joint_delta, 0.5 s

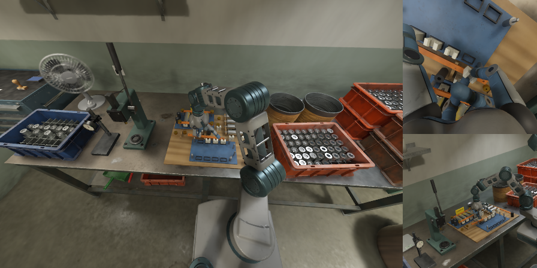R joints 10 -48 27 97 0 56 -34, 545 228 913, 0 1 -100, 30 95 1, 84, tips 0 -126 136, 15 0 157, 0 -24 99, -13 0 157. Torso joints 576. Base. Head 4 50. Camera 16 169 1543, 64 5 -77, 8 -100 0

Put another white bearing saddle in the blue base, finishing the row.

R531461500551502455335499t500500500i486500493m500500501r515500492 B500500500
